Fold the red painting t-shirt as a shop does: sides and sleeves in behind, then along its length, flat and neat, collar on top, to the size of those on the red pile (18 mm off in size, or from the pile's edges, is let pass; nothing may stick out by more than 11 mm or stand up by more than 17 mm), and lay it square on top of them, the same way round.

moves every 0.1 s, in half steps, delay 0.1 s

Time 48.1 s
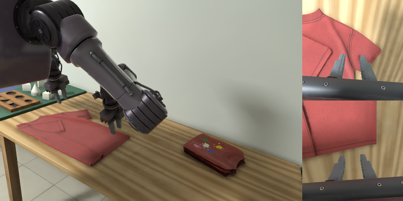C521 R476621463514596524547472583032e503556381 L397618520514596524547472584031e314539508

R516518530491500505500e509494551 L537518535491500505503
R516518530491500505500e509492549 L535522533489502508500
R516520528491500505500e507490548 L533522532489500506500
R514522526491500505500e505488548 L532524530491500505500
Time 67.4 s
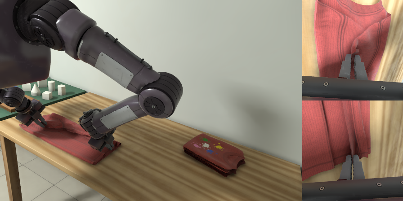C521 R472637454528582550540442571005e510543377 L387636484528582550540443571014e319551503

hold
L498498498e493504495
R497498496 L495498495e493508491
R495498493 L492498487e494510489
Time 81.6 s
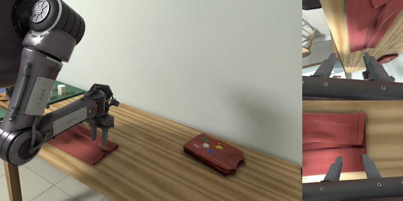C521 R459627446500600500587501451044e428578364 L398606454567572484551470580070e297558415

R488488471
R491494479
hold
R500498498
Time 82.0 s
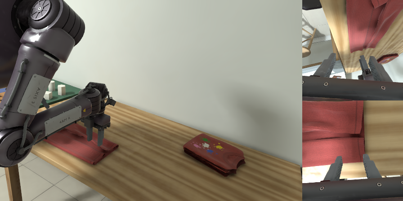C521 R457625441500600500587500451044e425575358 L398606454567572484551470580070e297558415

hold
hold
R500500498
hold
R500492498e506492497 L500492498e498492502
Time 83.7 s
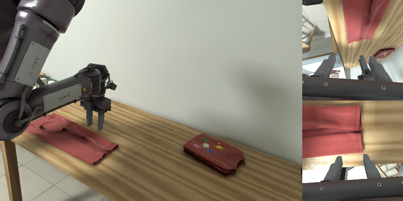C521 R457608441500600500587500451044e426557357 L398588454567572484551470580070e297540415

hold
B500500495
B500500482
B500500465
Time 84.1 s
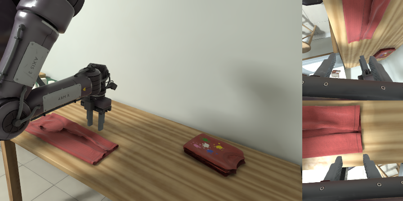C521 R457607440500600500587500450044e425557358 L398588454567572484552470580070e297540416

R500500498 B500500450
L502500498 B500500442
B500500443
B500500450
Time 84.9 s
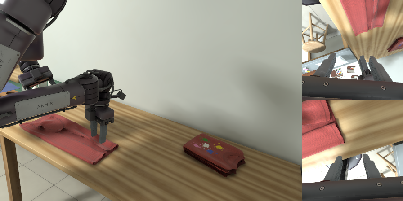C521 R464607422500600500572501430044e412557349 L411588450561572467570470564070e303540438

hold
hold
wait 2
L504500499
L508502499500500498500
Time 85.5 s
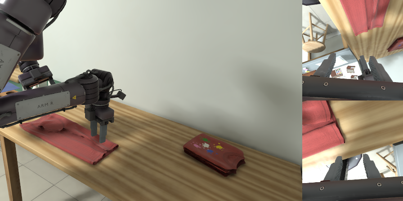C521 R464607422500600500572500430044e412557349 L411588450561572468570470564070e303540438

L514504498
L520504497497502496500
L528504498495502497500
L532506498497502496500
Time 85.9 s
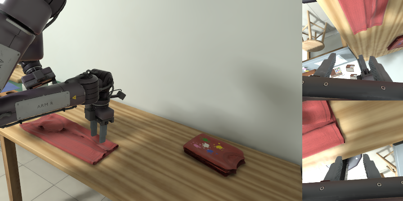C521 R464607422500600500572500430044e412557349 L415589450562570466570469564070e305543439

L538506497497504494500
L544508494495504493500
L550508493495506493500
L555506490497508492500
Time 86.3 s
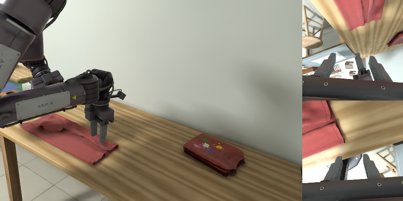C521 R464607422500600500572500430044e412557349 L424591449564566462570468563070e311550443

L559504490499508494500
L563502487499510494500
L566500483499514492500
L568502480499516494500e567532543
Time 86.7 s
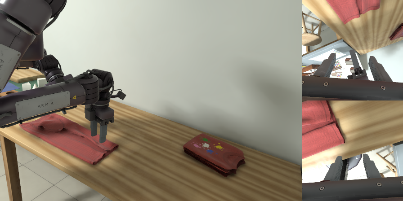C521 R464607422500600500572500430044e412557349 L438592446565562456573465558070e323559449

L570500478501516496500e569528549
L568500478505518495500e574524550
L565500477508520497500e578518552
L565500477510522499500e582510553
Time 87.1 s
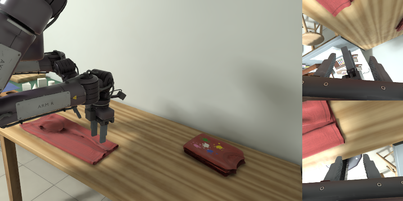C521 R464608422500600500572500430044e413557349 L453593442560561449579461547070e339565459

L562502479514522498500e584502555
L558504482516522500500e584496555
L553506487518522501500e586488554
L547510491523524503500e586480554
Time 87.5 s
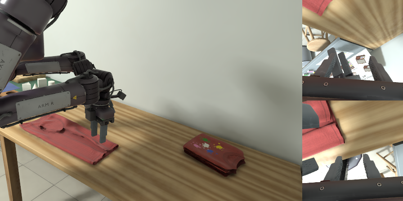C521 R465607422500600500572500430044e412557349 L468594438551567446586457528070e358566471

L542516494525522505500e586472552
L536522497527522506500e584464549
L528528498530522510500e583458545
L519536503532520512500e581452541
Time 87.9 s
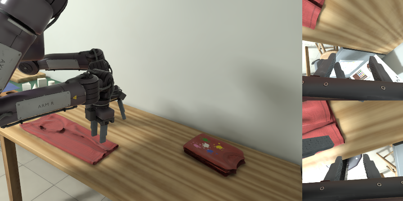C521 R465607422500600500572500430044e412557349 L477598437538579453591458503070e377560483

L510546511532518514500e577448534
L503552522534516515500e572444526
L497552535534514515500e568444521
L494548543533512516500e561446516
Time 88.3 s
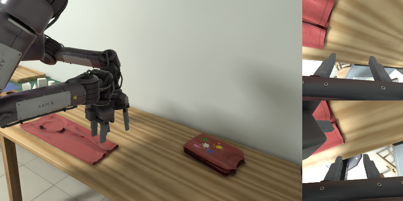C521 R465607422500600500572501430044e412557349 L480609440523593471594471481070e394549490

L491544550530512514500e554448509
L491536550526514511500e545452506
L490530546521512509500e539456503
L492524542516512510500e534460499
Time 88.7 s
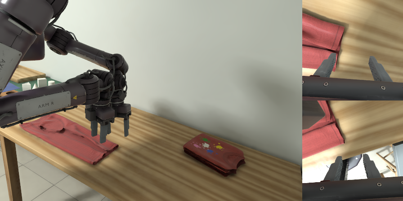C521 R465608422500600500572501430044e412557349 L478619451512599490593486467070e405537493

L491520538511512509500e530466498
L492516531507512507500e526470496
L492512527505512507500e522472497
L493508523505510505500e520476495
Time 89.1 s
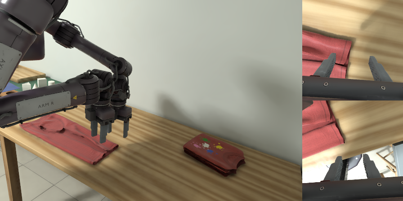C521 R465607422500600500572501430044e412557349 L477624459504600498590495457070e412529493

L495506521503508506500e515482494
L496504517503506504500e511486494
L496502513502504502500e508490497
L495500509500502502500e504492499
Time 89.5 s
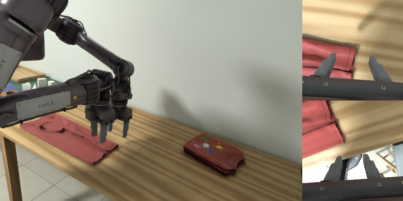C521 R465607422500600500572501430044e412557349 L477625463501600500588499452070e415525492

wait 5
L496498501
hold
hold
R496500501
R495504505 L496498499
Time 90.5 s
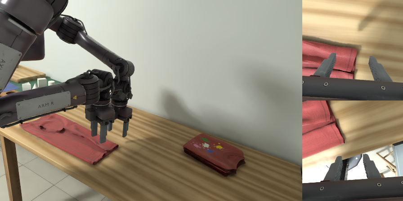C521 R465607422500600500572501430044e412557349 L476625464500600500588500452070e416524492

R491508509500498500500 L494500499500500500497
R486512514502494500500 L490504499
R482518519502494498500 L486506500
R481524521500494498500 L486506498
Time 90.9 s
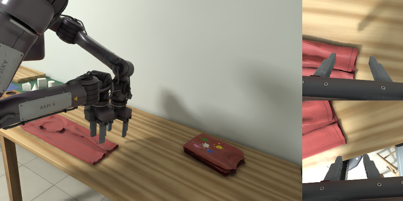C521 R463609424500600501573501432044e414557348 L475626464500600500588500452070e415524493

R481528521502492500500 L486508498498502500500
R481530523502492500500 L486510500498502500493
R483530521502492498500 L488510500500500500490
R484528518502492498500 L490510499
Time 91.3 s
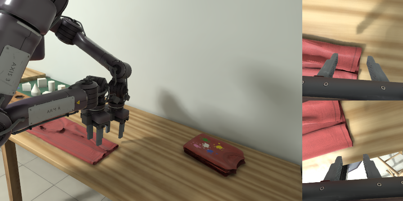C521 R459616428500600501577501436044e422559346 L473628464499600499587500451060e414526494

R484530516502492500500 L490512499498500500497
R486532516502492500500 L488512500
R486532516502492498500 L490512499500500500497
R488532514502492498500 L492514499500500500500
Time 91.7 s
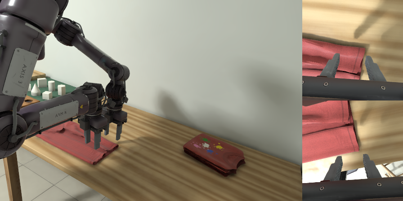C521 R457623432501600502581500441044e429560346 L471631464499600498587500451054e412527494

R489534510502490500500 L492516499498500500497
R491534509502492500500 L492516499
R493534509502492500500 L494514501500500500497
R493532505502492500500 L496514499
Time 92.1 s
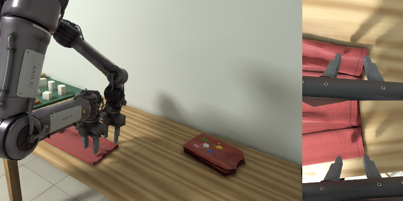C521 R455631435502600504585500447044e436561346 L469634464499600498587500451048e412529494

R494528503502494498500 L496512499
R496520503500496498500 L496510501498500500500
R498514502500496500500 L496506501
L496502501
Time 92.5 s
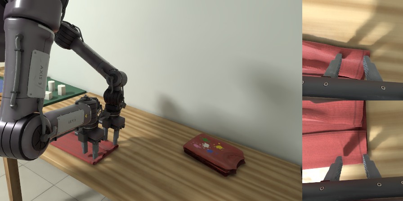C521 R454637436503600504587500451044e441562347 L469638464498600497587500451045e412530492

L498500500500500500497
L498498500500500500496
L496498501500500500509
hold
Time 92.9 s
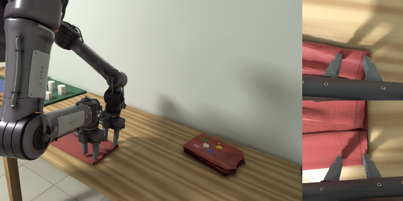C521 R454638436502600504587500452044e440562347 L469638464498600497587500451045e412531492

L498498500
hold
hold
hold
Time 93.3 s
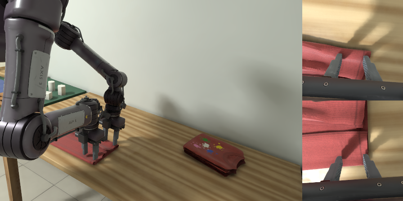C521 R454638436502600504587500452044e440562347 L469638464498600497587500451044e412530492

hold
R496500501
hold
R496498501
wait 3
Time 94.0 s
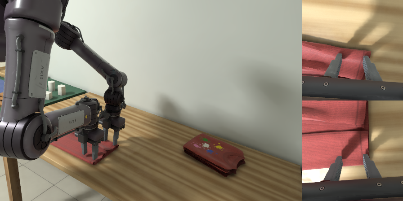C521 R454638436502600504587500452044e441562347 L469638464498600497587500451044e412530492

hold
R498502500 L498502500
R498504500 L498506500
R498506500 L496508499
R498508500 L496508499
R498510500 L498508498
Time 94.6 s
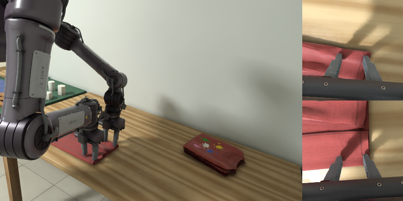C521 R454639436502600504587500452044e441562348 L469639464498600497587500451044e412531491

R498510502
R498508500 L498502498
R498506500
R498506500 L498500500
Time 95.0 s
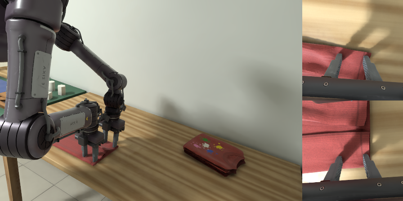C521 R454641437502600504587500452044e442562348 L469641464498600497587500451044e412532490

L498502500
hold
L498502500
L498502500
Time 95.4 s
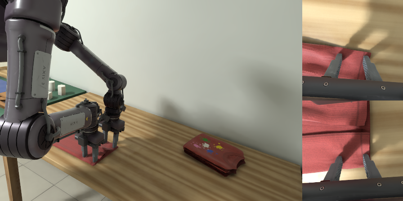C521 R454642437503600504587500451044e442562349 L469641464498600497587500451044e412532490

L498504500
hold
hold
R498504500502500500490 L496504501500500500490
R498504500502500500490 L496504501500500500490
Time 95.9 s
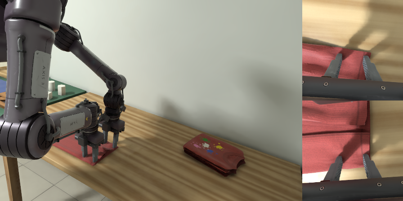C521 R454642437503600504587500451044e442562349 L469641464498600497587500451044e412532490

R498504498500500500490 L498502500500500500490
hold
L496504501
hold
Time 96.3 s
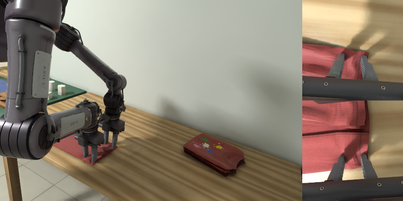C521 R454642437503600505587500451034e443562348 L469641464499600497587500451034e412532490

R498506500500500500493 L496504501502500500492
hold
hold
hold
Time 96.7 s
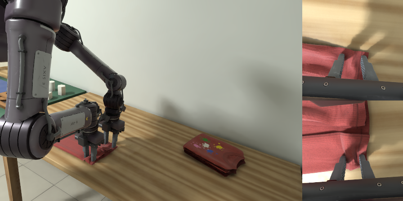C521 R454641437503600504587499451028e443562349 L469641464499600497587500451035e412532490

R498504498
hold
R498506498500500500491 L496504501500500502492
R498506498500500500490
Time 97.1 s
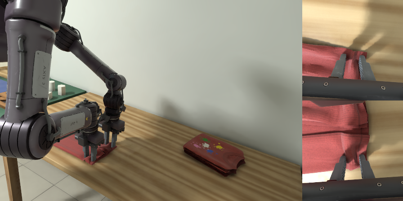C521 R454641437503600505587500451028e443562348 L469641464499600497587500451027e412532490

R498506498500500502490 L494504501500500500500
hold
hold
hold
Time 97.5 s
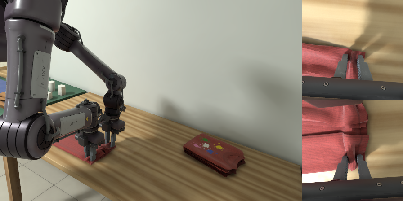C521 R454641437502600505587500451019e442562349 L469641464499600497587500451020e412532490

R496504499500500500492 L496504501500500502490
L496504501500500502490
R498506498 L496502501500500500490
hold
